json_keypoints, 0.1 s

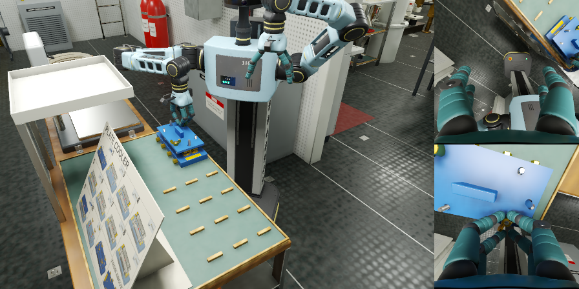R 341 -160 99, 0 0 -100, -44 -90 0, 2, tips 18 -10 131, 19 8 131, -19 10 131, -19 -8 131. L 372 176 341, 0 0 -100, 0 -100 0, 112, tips 19 66 131, 19 -66 131, -19 -66 131, -19 66 131. Base. Camera 1299 331 710, -78 -28 -56, -33 94 -2
{"right": {"points": [341.4, -159.5, 218.7, 345.9, -150.1, 98.7, 336.4, -169.6, 98.7], "thumb": [18.3, -9.9, 130.8], "index": [18.6, 8.0, 130.6], "middle": [-18.6, 9.6, 130.8], "ring": [-18.6, -8.0, 130.7]}, "left": {"points": [372.2, 175.7, 460.9, 371.9, 109.8, 340.9, 371.9, 241.5, 340.9], "thumb": [18.6, 66.1, 131.0], "index": [18.6, -66.1, 131.0], "middle": [-18.6, -66.1, 131.0], "ring": [-18.6, 66.1, 131.0]}, "base": [0.0, 0.0, 0.000]}

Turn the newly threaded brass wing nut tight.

{"right": {"points": [341.4, -159.6, 218.0, 347.6, -146.9, 98.0, 334.8, -173.1, 98.1], "thumb": [18.5, -9.3, 130.6], "index": [18.6, 16.2, 132.7], "middle": [-18.6, 9.9, 130.9], "ring": [-18.6, -14.6, 132.6]}, "left": {"points": [372.0, 175.6, 460.9, 371.8, 109.9, 340.9, 371.8, 241.6, 341.0]}}
